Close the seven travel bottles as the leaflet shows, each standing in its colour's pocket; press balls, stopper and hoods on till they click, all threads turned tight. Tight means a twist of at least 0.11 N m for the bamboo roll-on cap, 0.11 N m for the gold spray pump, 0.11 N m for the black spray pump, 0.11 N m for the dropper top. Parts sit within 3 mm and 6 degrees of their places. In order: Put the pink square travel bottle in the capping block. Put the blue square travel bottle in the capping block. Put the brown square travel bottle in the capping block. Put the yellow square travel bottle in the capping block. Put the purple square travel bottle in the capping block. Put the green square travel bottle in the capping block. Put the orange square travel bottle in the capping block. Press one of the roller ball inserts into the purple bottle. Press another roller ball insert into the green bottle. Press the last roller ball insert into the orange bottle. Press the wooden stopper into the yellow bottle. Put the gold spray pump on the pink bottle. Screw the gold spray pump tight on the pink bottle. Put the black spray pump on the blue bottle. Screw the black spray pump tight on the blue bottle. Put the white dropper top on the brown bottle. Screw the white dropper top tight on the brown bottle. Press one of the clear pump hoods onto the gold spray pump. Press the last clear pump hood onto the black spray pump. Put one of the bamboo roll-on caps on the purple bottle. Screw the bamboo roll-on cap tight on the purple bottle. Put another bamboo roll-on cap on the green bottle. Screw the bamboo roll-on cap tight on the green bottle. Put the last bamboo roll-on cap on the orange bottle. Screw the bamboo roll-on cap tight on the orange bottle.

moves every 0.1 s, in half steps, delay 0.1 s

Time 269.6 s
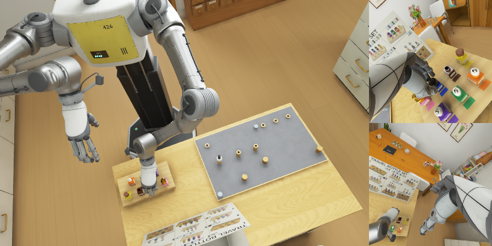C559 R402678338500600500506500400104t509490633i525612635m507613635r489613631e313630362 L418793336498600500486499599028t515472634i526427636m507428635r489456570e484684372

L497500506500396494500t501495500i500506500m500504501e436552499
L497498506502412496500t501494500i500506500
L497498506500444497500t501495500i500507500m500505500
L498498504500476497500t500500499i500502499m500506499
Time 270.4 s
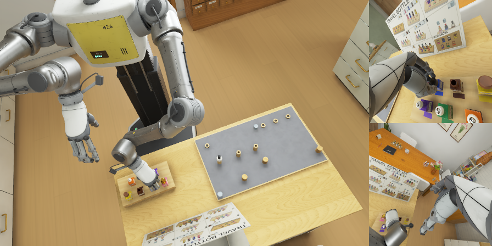C559 R402678338500600500506500400104t509490633i525612635m507613635r489613631e313630362 L418793337500600500423500564019t515469634i526434636m507434635r489457571e471696372

L499500501500548500500t501488497i499508498r500500497
L501500501500578500500t501487496i498509497r500500497e537462495
L501500501500600500500t501486496i497510497m499505498r500500497
L501500501499614501500t501484495i497511496r500500497e561450503
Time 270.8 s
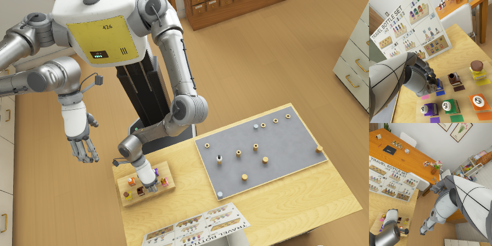C559 R402678338500600500506500400104t509490633i525612635m507613635r489613631e313631362 L418793337500600500454500589017t516467634i527433636m507435635r489457567e475691371

L501500501500618503500t502482495i498512496m500506498r500499497
L503500503501618501500t502481494r500499497e570472519
L501500501501618501500t502482494r500499497
L500500503501618501500t501482494r500499497
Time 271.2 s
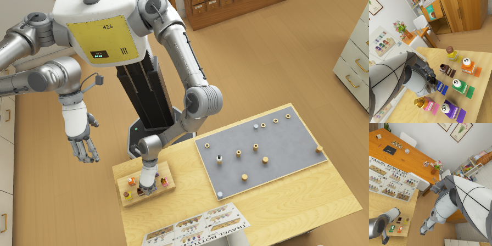C559 R402678338500600500506500400104t509490633i525612635m507613635r489613631e313631362 L418793336501600500534500594016t516466634i527433636m507435635r489456563e487682372

L501500504503618503500t501482494i497512496
L503500503503618503500t501482495r500499499
L506502503501618501500t501482495r500498499
L503502503501616501500t501482495r500499499
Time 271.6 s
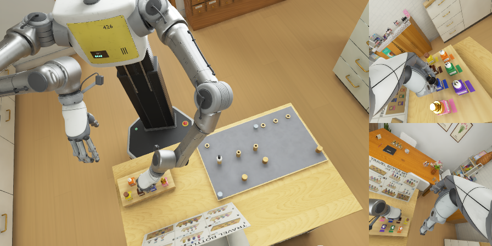C559 R402678338500600500505500400104t509490633i525612635m507613635r489613631e313630362 L418793337501600500593499538016t516467634i526433636m507435635r489454561e496683377

L501502501501618501500t501482495
L501502501503608500500t501492498i499506499m500502499
L500502503503590500500t500501500i500501500m500501500r500500501
L500500503501542499500i500499500m500499500
